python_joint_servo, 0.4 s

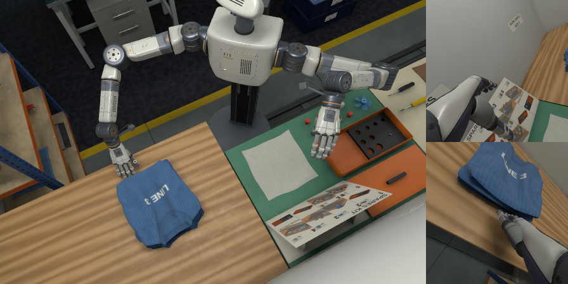R joints 84 62 -109 74 109 -45 -37, 572 -432 814, -17 -15 -97, 75 62 -23, 29, tips 55 104 74, 26 142 99, 5 154 102, -18 145 97, -39 120 89. L joints 97 91 -59 132 76 -78 45, 444 363 1206, 34 2 -94, -94 -5 -34, 96, tips 15 12 123, 21 -105 124, 4 -107 126, -12 -107 122, -27 -101 104. Torso joints 684. Base. Camera 967 191 2201, -39 -16 -91, -29 95 -4
right.servo_j([1.459, 1.081, -1.897, 1.288, 1.901, -0.787, -0.645])
right.gripper.move(0.029)
right.move_thumb(0.055, 0.104, 0.074)
right.move_index(0.026, 0.142, 0.099)
right.move_middle(0.005, 0.154, 0.102)
right.move_ring(-0.018, 0.145, 0.097)
right.move_little(-0.039, 0.120, 0.089)
left.servo_j([1.700, 1.588, -1.024, 2.305, 1.330, -1.356, 0.777])
left.gripper.move(0.096)
left.move_thumb(0.015, 0.012, 0.123)
left.move_index(0.021, -0.105, 0.124)
left.move_middle(0.004, -0.107, 0.126)
left.move_ring(-0.012, -0.107, 0.122)
left.move_little(-0.027, -0.101, 0.104)
torso.move(0.684)
base.move(0.000, 0.000, 0.000)

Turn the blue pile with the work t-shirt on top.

right.servo_j([1.482, 1.068, -1.933, 1.269, 1.938, -0.780, -0.669])
right.gripper.move(0.030)
right.move_thumb(0.055, 0.104, 0.075)
right.move_index(0.027, 0.144, 0.096)
right.move_middle(0.004, 0.156, 0.100)
left.servo_j([1.699, 1.589, -1.024, 2.304, 1.330, -1.355, 0.777])
left.move_index(0.021, -0.106, 0.124)
left.move_little(-0.028, -0.104, 0.102)
